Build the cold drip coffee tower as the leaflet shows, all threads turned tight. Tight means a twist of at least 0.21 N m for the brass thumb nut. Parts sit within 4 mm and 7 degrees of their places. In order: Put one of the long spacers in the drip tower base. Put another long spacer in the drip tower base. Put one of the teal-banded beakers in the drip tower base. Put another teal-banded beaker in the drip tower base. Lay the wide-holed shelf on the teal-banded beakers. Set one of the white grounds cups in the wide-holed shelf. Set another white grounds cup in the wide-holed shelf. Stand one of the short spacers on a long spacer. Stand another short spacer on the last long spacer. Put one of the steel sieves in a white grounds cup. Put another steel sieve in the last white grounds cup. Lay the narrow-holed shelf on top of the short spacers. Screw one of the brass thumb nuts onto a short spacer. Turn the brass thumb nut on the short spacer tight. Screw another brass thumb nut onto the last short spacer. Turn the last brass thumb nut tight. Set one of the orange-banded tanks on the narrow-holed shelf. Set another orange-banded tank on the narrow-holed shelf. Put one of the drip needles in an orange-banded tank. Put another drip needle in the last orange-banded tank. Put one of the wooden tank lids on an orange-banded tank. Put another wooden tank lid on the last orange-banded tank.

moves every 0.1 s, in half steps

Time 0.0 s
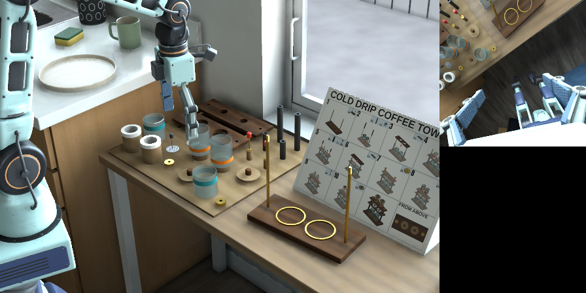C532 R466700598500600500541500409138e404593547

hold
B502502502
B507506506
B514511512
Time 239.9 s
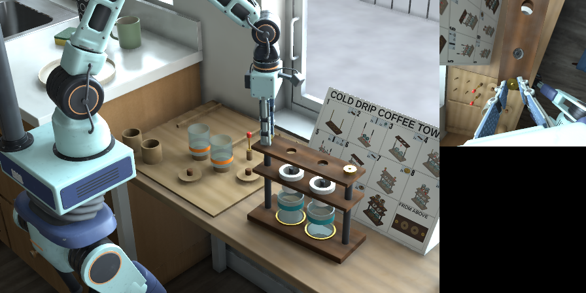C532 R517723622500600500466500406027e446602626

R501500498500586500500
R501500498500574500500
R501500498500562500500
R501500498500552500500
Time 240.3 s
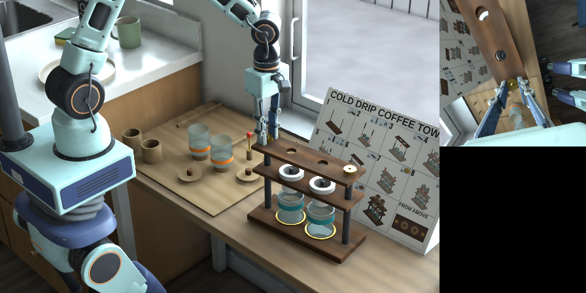C532 R517723622500600500422500437027e445603630

R501500498500546500500
R501500498500542500500
R501500498500540500500
R501500498500540500500
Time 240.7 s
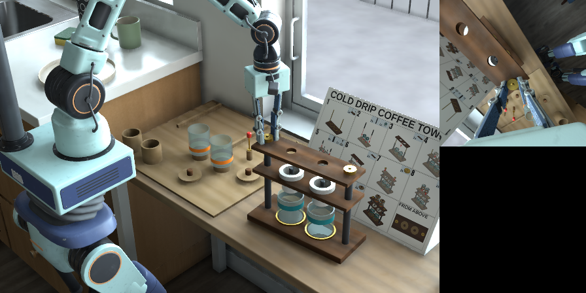C532 R517723622500600500407500464027e445604632

R501500498500542500500
R501500498500542500500e501508518
R501500498500542500500
R501500498500542500500
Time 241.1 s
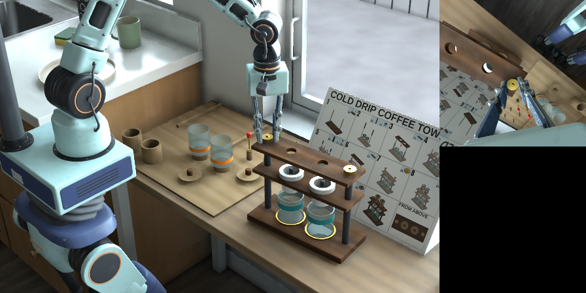C532 R517723622500600500400500495027e445605636

R501500498500540500500
R501500498500530500500
R500500500500490500500
hold
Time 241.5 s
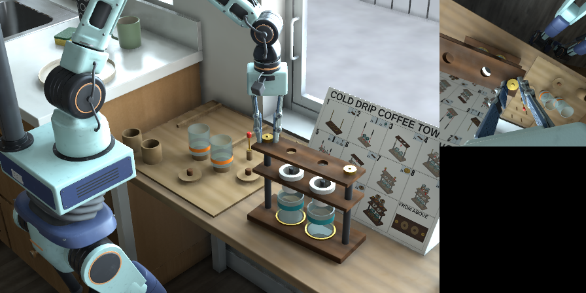C532 R517723622500600500400500503027e445605637

hold
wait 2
R500500500500498500514
hold
hold
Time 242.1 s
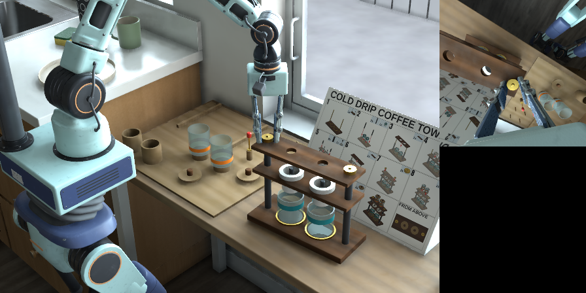C532 R517723622500600500400500502035e445605637

hold
hold
hold
R500478500
R497458503500498500503
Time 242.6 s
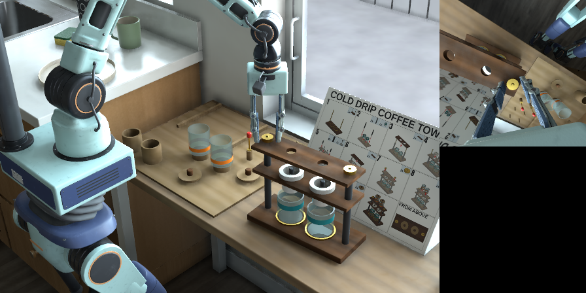C532 R517721622500600500400500502041e444605636

R490452515500486500500
R485460529500474500507
R481482536500466500500
R477504538500464500503
